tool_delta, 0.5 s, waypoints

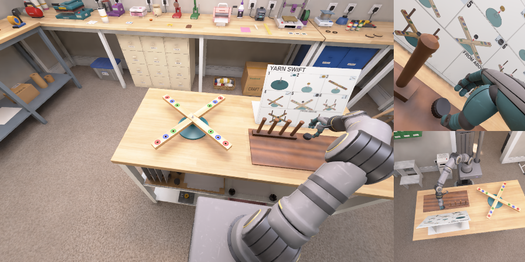R 560 580 452, 0 100 0, 26 0 97, 46, tips 13 10 104, 20 68 105, 6 68 105. Base. Head 8 52. Camera 643, 0 79 62, 100 0 0

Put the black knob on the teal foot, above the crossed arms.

R502500536500500500492t500505500i500495500m500495500 B500500500
